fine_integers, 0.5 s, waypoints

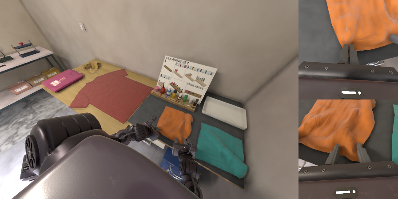R 407 37 17, 69 39 -61, 49 -87 0, 42. L 374 189 23, 65 -11 -76, -17 -99 0, 2. Base. Head 38 48. Camera 113 50 644, 52 41 -75, 62 -79 0
40666,3728,1668,-25518,-6682,-12493,4155,37377,18934,2342,28804,-2425,10749,224,0,0,0,6667,8407

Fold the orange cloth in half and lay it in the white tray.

40457,4297,1226,-25560,-6713,-12397,4155,37395,18898,2310,28809,-2427,10731,303,-21,-11,0,6659,8409
